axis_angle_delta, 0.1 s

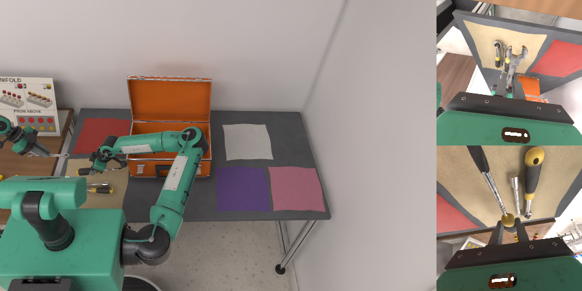R 532 88 89, 1 54 -84, -100 0 -1, 27. L 533 259 202, -2 -58 -82, 100 -2 -1, 13. Base. Camera -331 -364 1329, 64 -8 -77, -3 -100 8

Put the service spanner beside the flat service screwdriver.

right position: 0.3 1.0 -1.3; rotation: -0.99 0.11 0.01 0.6; gripper: 0.0
left position: 0.0 0.0 0.0; rotation: 0.61 -0.79 -0.12 0.1; gripper: 0.0
base: 0.0 0.0 0.0
